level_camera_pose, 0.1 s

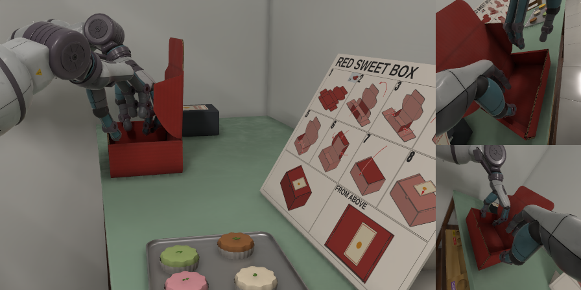R -193 195 954, 19 91 37, 40 -42 82, 58, tips 21 19 154, 30 97 155, 6 98 155. L -198 243 1129, 0 100 0, -85 0 52, 44, tips 21 -26 153, 30 -91 154, 5 -90 154. Base. Camera 318, 0 25 97, 100 0 0
R452549488519591537540458582058t500500500i500500500m500500500 L450561532500600500415500552044t500500500i500500500m500500500 B500500500

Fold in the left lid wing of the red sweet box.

R452550490517592535540461583077t500490500i500510500m500510500 L448554537504600496418505557026t500490500i500511500m500508500
